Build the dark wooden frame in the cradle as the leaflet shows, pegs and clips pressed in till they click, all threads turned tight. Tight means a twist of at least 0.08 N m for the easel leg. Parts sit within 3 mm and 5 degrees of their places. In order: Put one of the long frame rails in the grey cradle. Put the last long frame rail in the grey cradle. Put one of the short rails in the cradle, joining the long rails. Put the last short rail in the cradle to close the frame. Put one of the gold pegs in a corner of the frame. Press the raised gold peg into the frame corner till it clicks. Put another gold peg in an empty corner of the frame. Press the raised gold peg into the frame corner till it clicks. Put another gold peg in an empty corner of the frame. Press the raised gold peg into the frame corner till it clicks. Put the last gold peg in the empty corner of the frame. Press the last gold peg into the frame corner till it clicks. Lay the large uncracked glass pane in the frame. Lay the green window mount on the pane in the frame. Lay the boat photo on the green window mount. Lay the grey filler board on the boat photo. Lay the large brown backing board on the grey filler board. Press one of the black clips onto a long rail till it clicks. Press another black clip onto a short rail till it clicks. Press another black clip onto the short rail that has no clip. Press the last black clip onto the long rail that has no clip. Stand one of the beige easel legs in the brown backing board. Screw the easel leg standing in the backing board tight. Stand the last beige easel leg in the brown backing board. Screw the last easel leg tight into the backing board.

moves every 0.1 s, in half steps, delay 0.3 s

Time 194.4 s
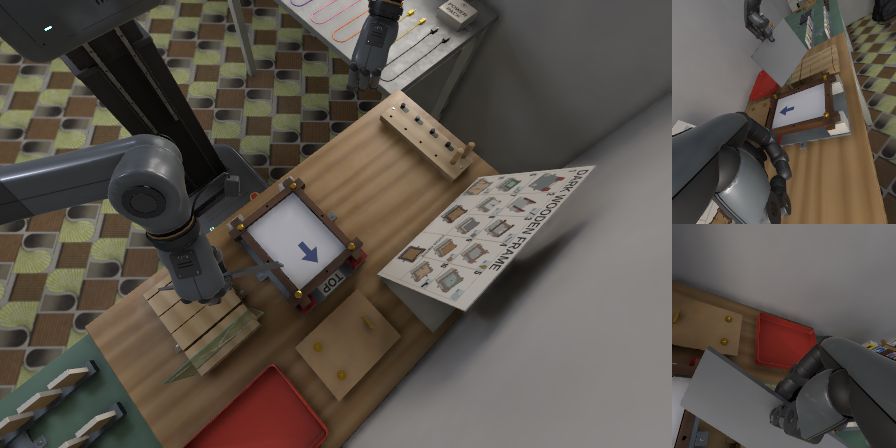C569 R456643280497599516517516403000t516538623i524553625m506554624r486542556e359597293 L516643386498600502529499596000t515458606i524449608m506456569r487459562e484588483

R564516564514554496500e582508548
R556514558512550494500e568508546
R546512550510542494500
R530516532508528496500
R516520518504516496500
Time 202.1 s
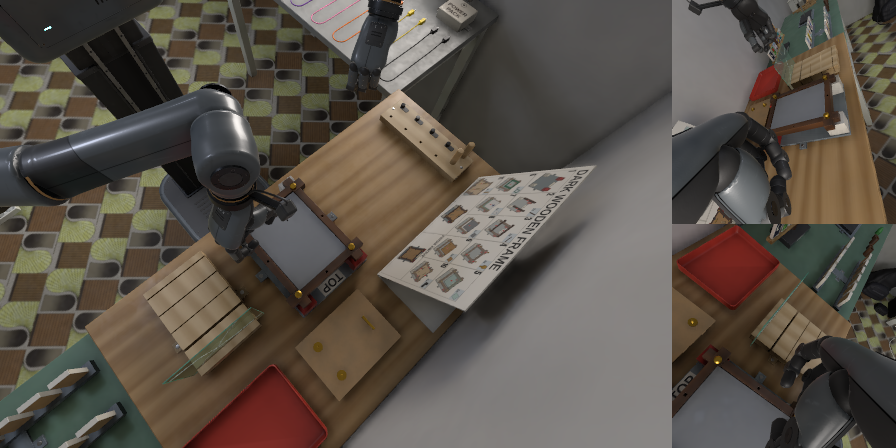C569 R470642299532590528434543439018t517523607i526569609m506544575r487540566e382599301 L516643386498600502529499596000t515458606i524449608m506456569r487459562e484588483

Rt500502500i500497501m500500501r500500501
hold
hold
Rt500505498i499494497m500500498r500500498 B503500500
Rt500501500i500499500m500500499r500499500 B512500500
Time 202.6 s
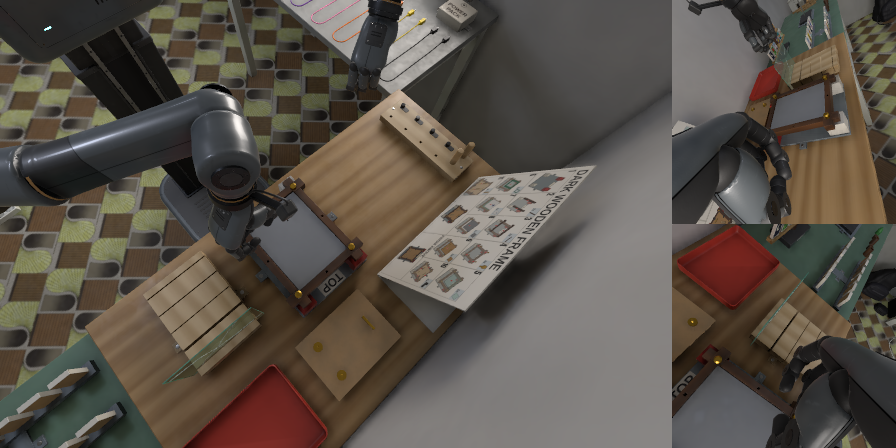C569 R470642299532590529434543439012t518526607i526564609m506543575r487540567e382599301 L516643386498600502529499596000t515458606i524449608m506456569r487459562e484588483

Rt500504499i500496498m500500499r500500499 Lt502500500 B524500500
Rt499499502i500503502m500500501r500500501 B537500500
Rt500499501i500503501 B547500500
B554500500
B558500500
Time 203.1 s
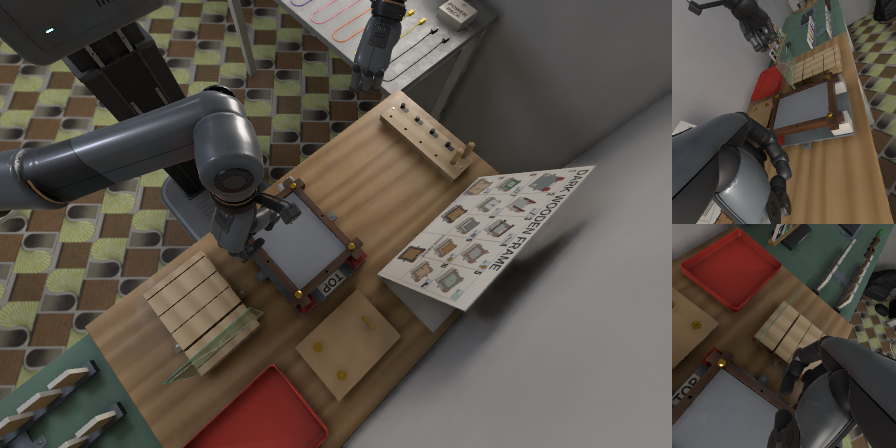C569 R473641296532590528434543438006t518530606i525561608m506544574r487540566e386599298 L519642383499600501529499596000t515458606i524449608m506456569r487459562e487588480

B560500500
B560500500
B555500500
B549500500
B539500500
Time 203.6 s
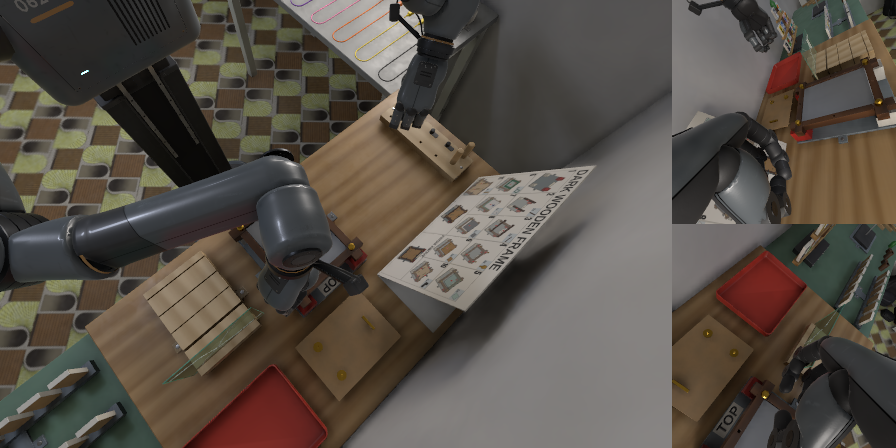C569 R493642273532590529434543439008t517529607i525564609m506544575r487540567e406599276 L539643360498600502529499596000t515458606i524449608m506456569r487459562e507588458

B528500500
B515500500
hold
hold
hold
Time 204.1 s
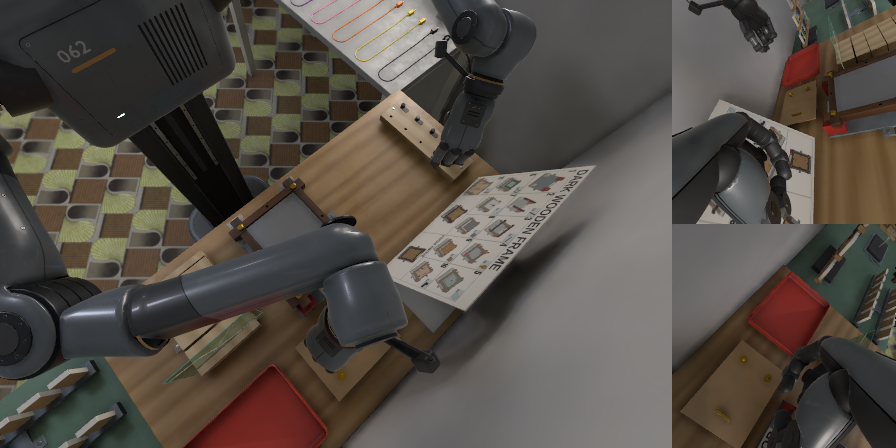C569 R510643255531590529433543439008t518529607i525564609m506544575r487540567e422599258 L557644341498600502529499596000t515458606i524449608m506456569r487459562e523588440

hold
hold
hold
hold
hold
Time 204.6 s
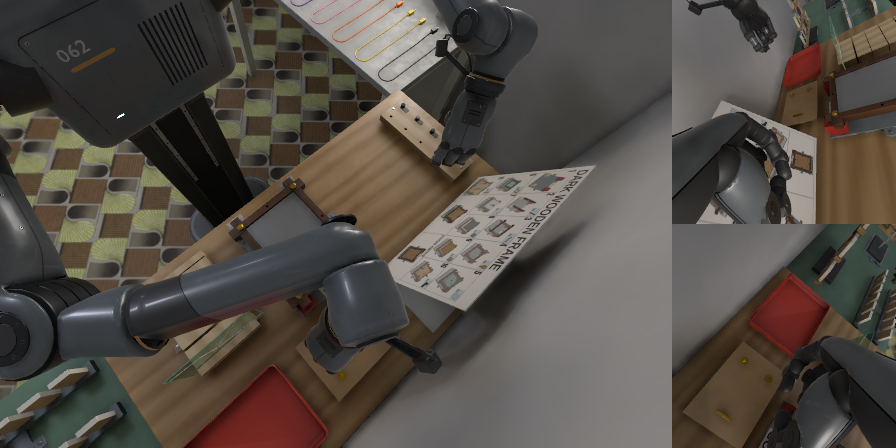C569 R510642255532590529434543439009t518529607i525564609m506544575r487540567e423599257 L556643342498600501529499596000t515458606i524449608m506456569r487459562e524588439

hold
R500508500e500508500 L500508500e500508500
R500522498e500522500 L500522498e500522500
R500538500e500536500 L500536500e500536500
R500548500e500544500 L500548500e500544500
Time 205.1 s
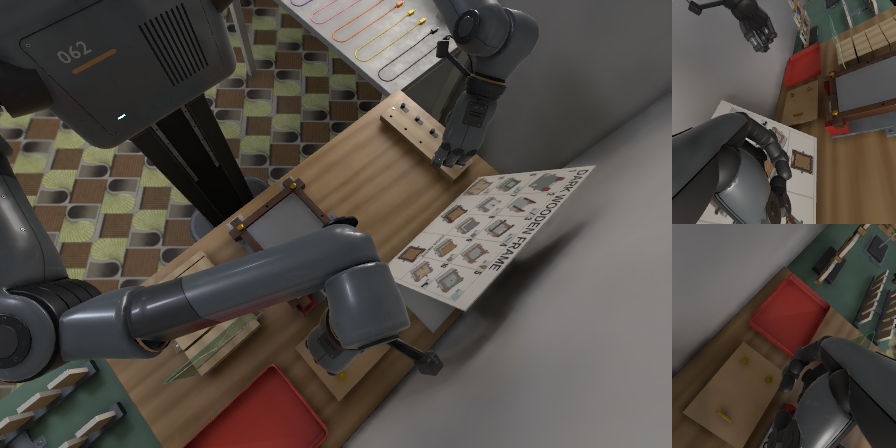C569 R510642255532590529434543439009t518529607i525564609m506544575r487540567e423599257 L556643341498600501529499596000t515458606i524449608m506456569r487459562e524588439

R500552500e500548502 L500552500e500548500
R500546500e500544502 L500544500e500544500
R500538500e500538500 L500538500e500538500
R500538500e500538500 L500538500e500538500
R498538500e500538500 L500538500e500538500
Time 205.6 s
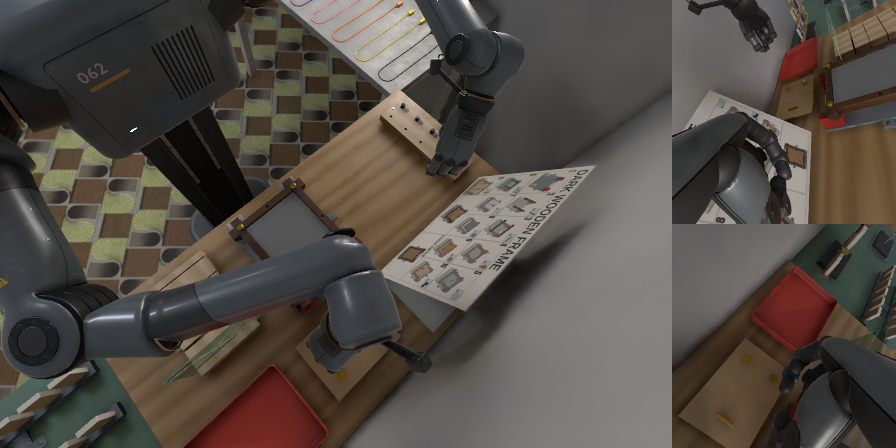C569 R510652255532590529434543439009t518529607i525564609m506544575r487540567e423608257 L556654341498600502529499596000t515458606i524449608m506456569r487459562e524598439

R498536500e500536500 L500536500e500536500
R500532500e500534500 L500532500e500534500
R500528500e502532498 L498526500e500532500
R500514500e502522498 L498514500e500522502
hold
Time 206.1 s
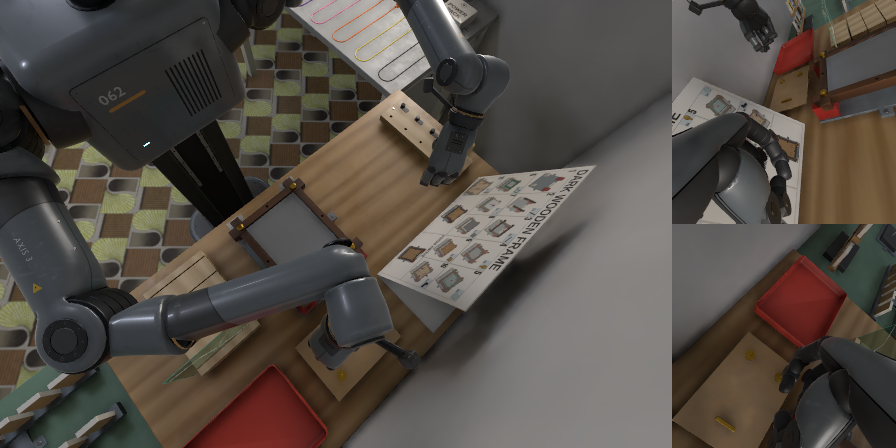C569 R510663255532590529434543439009t518529607i525564609m506544575r487540567e422619257 L557664341498600502529499596000t515458606i524449608m506456569r487459562e524608439

L500500500
hold
hold
R500506496500488502500
R502508494498476504500
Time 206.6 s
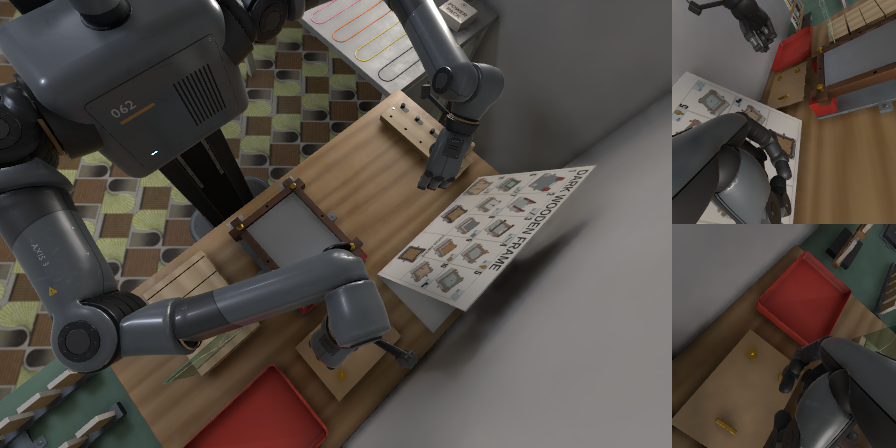C569 R510667255532590529434543439009t518529607i525564609m506544575r487540567e423624257 L556668341498600502529499596000t515458606i524449608m506456569r487459562e524613439

R506510496494462504500
R510514500494450504500
R510516502492444504500
R512514502492444504500
R512514504492442502500
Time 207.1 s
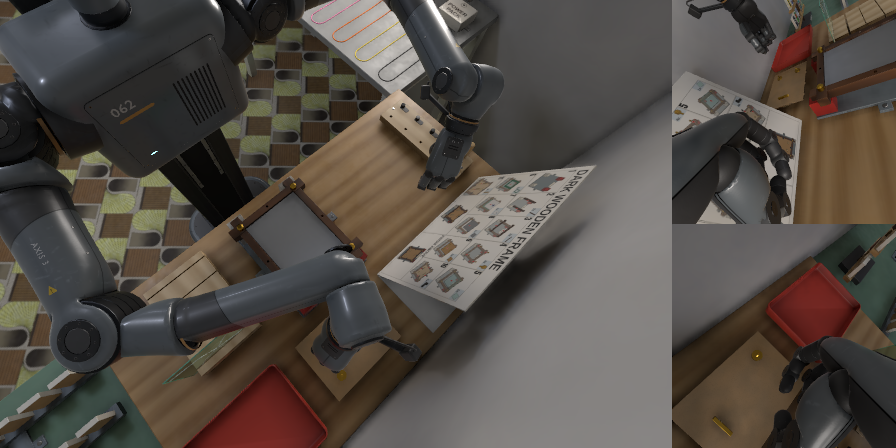C569 R511668254525592532444540427009t518529607i525564609m506544575r487540567e423623257 L557668341498600502529499596000t515458606i524449608m506456569r487459562e524613439

R510514504490444502500e494490494
R510514502490444500500e492490492
R510514502492442500500e490494492
R510514504492442498500e488496492
R510514504490444498500
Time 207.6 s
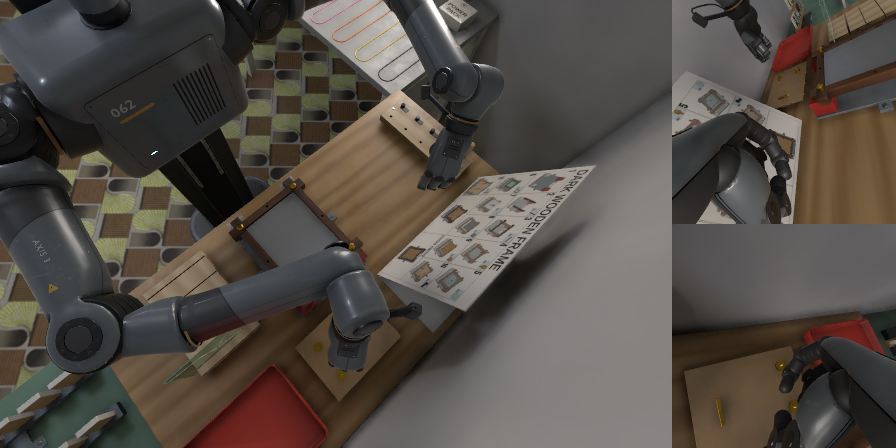C569 R513673255503595532489532406009t518529607i525564609m506544575r487540567e423621256 L557668341498600502529499596000t515458606i524449608m506456569r487459562e524613439

R508514504490444496500
R508516506492444496500
R508514504494444496500
R508514504494444494500
R508516504494442494500e480498490
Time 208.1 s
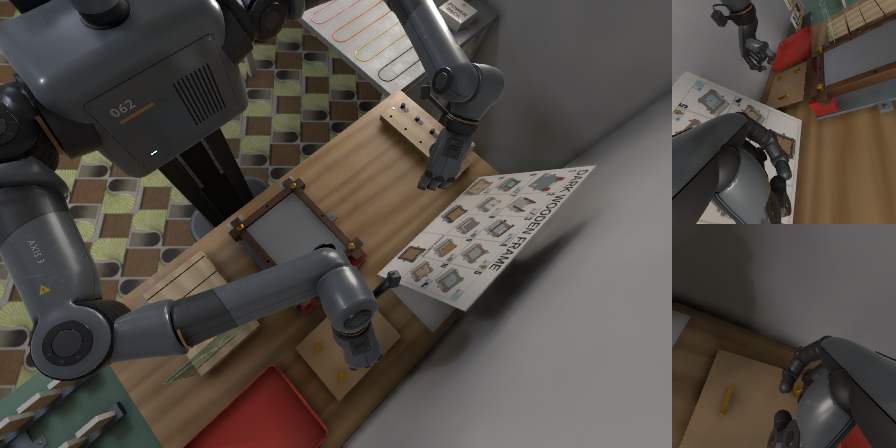C569 R516677255489597521540524412009t518529607i525564609m506544575r487540567e420620254 L557668341498600502529499596000t515458606i524449608m506456569r487459562e524613439

R508516504494442494500e482498492
R508512504496442492500e482498492
R506514504496444492500
R508514504498444492500
R508516502498444492500
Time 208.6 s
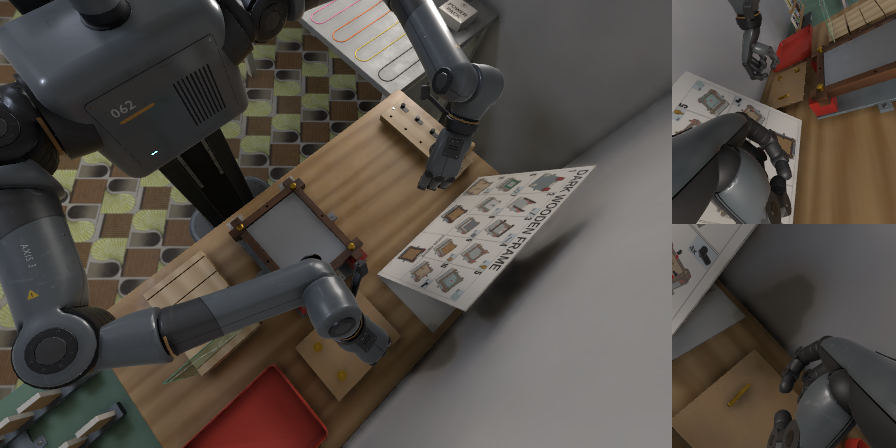C569 R518681256485599508582517445009t518529607i525564609m506544575r487540567e415620252 L557668341498600502529499596000t515458606i524449608m506456569r487459562e524613439

R506514502498444490500
R506514504500444490500
R506514502502442492500
R506514502502444492500
R506514502502448492500
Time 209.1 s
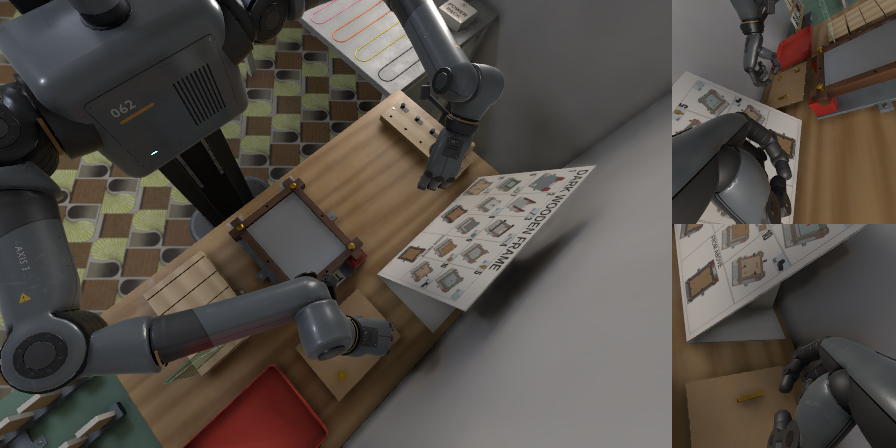C569 R520685257491600499599509495009t518529607i525564609m506544575r487540567e412620251 L557668341498600502529499596000t515458606i524449608m506456569r487459562e524613439

R506514502502454494500
R504518502500468496500
R500520500500482498500
R498514500
hold
